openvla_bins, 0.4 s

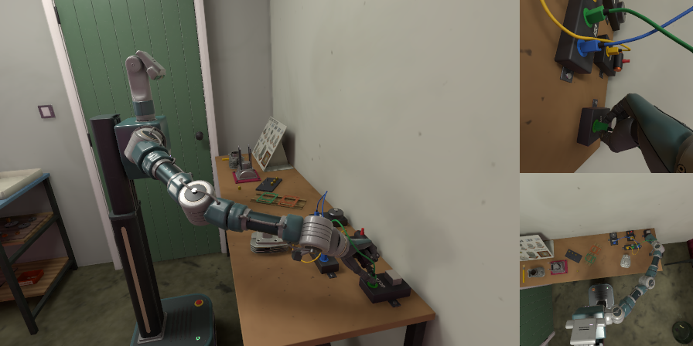R 296 276 740, 61 79 -9, 50 -29 81, 0, tips 13 37 123, 16 59 126, 7 45 63, -10 43 56, -22 41 51. Base. Camera 581, -5 -94 -35

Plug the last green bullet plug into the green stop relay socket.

131 118 128 128 128 128 0 128 128 128 128 128 128 128 128 128 128 128 128 128 128 128 128 128 128
